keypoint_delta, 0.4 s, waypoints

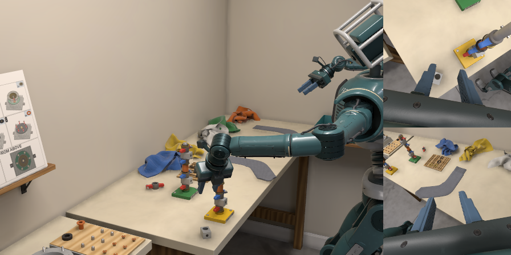R 516 458 2116, -80 57 -20, -24 1 97, 43. L 49 623 1389, -17 86 48, 94 0 35, 41. Base. Camera 1605, 0 29 96, 100 0 0

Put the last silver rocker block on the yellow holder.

R500500500 L487616482514501496510500510 B500500500
